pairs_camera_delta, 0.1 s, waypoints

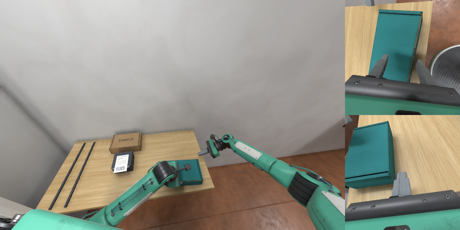R 187 267 812, -79 50 35, -6 -63 77, 0. L 39 333 658, 36 46 81, 9 85 -52, 63. Base. Head 10 39. Camera 796, 0 -77 -63

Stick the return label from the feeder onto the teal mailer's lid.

R: position x=+10 y=-3 z=-28 rotation rx=+0.3 ry=+3.5 rz=-4.2 | L: position x=-80 y=-8 z=-6 rotation rx=+3.7 ry=-1.4 rz=+0.2 grip=-6 | base forward=+0 left=+0 turn_left=+0.0 | head pan=+0.5 tilt=+0.9
